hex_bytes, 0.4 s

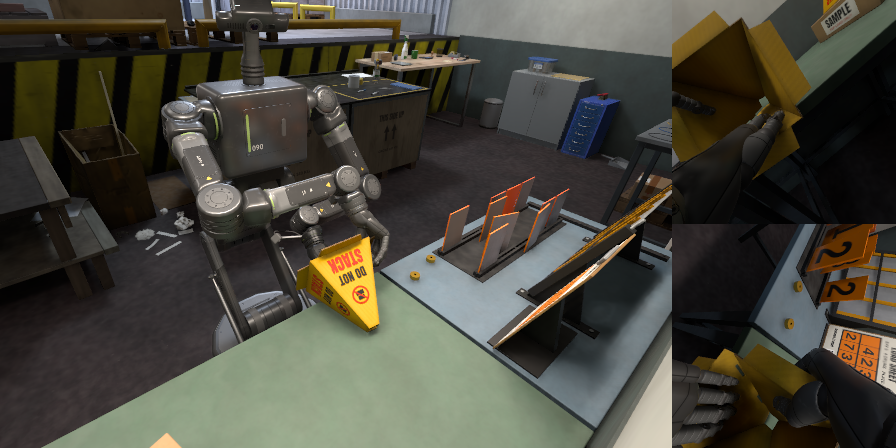R 100 577 740, -12 76 -63, 93 30 19, 0, tips 15 38 124, 21 52 125, 4 49 123, -12 46 120, -27 50 109. L -5 713 780, 17 94 -29, -47 34 81, 30, tips 55 -104 74, 27 -143 97, 4 -154 101, -18 -145 98, -40 -123 85. Base. Camera 1487, 2 53 85, 100 -3 0

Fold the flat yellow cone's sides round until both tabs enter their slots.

83A81981D82E7AF7F7FFF800800800800800800800800800800800800800800800800800800800800800D9780080080080080080080C80A809800800800800800800800800800
